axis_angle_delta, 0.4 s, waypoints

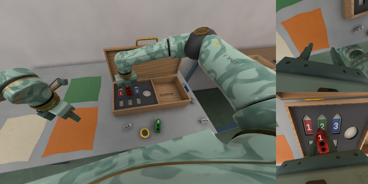R 479 -44 131, -1 -1 -100, 9 -100 1, 32. L 338 230 202, 0 0 -100, -58 -81 0, 60. Base. Head -14 54. Camera 120 -18 593, 56 -14 -81, -25 -97 0

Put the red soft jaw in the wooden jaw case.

right position: 3.0 3.9 -1.5; rotation: 0.00 -0.10 -1.00 8.3; gripper: 0.0
left position: 0.0 0.0 0.0; rotation: -1.00 -0.05 0.01 0.1
base: 0.0 0.0 0.0
